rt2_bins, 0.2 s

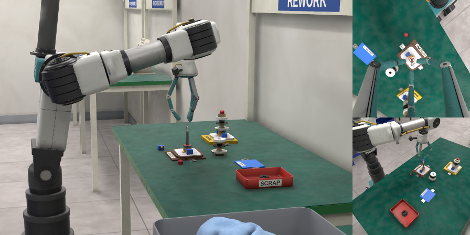R 501 169 146, 0 0 -100, -32 95 0, 35, tips 0 -24 200, 21 12 200, -21 12 200. Camera -47 -1779 533, 25 95 -19, 97 -26 0

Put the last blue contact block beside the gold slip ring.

0 121 143 123 128 128 209 204 128 128 128 128 128 128 128 128 128
